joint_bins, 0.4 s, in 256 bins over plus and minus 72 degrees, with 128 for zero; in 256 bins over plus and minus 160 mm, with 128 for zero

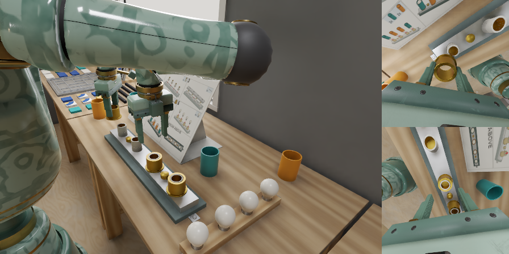R joints 85 45 -102 125 -135 94 -15, 354 -168 949, 1 0 -100, 94 -35 1, 61. L joints 89 28 -108 105 103 -85 -135, 413 100 926, 1 0 -100, -87 -50 -1, 47. Torso joints 389. Base. Camera -55 -611 1298, 70 53 -48, 61 -79 2

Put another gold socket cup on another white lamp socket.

128 128 128 128 128 128 128 140 125 125 130 120 134 129 121 85 128 128 128 128
